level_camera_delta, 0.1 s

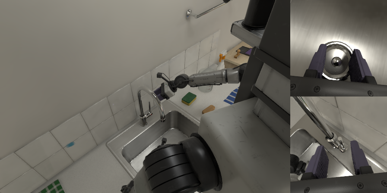R -5 744 771, -82 57 0, 3 5 100, 44. L 32 1071 576, 46 71 54, 76 0 -65, 44. Base. Camera 1853, -7 69 72, 100 10 0

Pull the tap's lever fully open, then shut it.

R499500500 L491462490501500499510
